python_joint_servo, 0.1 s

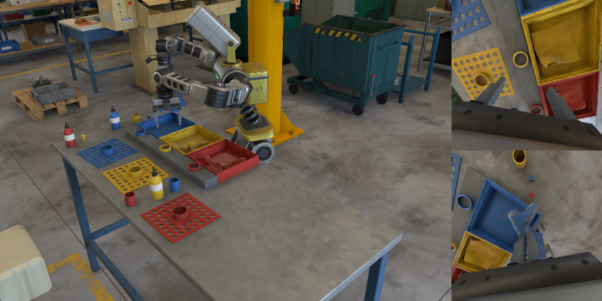R joints 108 44 -84 117 -69 100 -89, 354 -147 211, 0 0 -100, -26 -96 0, 4. L joints 120 61 -104 117 -72 94 -36, 374 249 182, 0 0 -100, -100 0 0, 86. Torso joints 374. Base. Camera 411 1885 904, -15 -87 -47, -98 19 -4
right.servo_j([1.889, 0.773, -1.466, 2.043, -1.212, 1.750, -1.560])
right.gripper.move(0.004)
left.servo_j([2.088, 1.062, -1.822, 2.037, -1.257, 1.642, -0.620])
left.gripper.move(0.086)
torso.move(0.374)
base.move(0.000, 0.000, 0.000)

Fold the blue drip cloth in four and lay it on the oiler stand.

right.servo_j([1.905, 0.775, -1.470, 2.081, -1.193, 1.737, -1.367])
right.gripper.move(0.006)
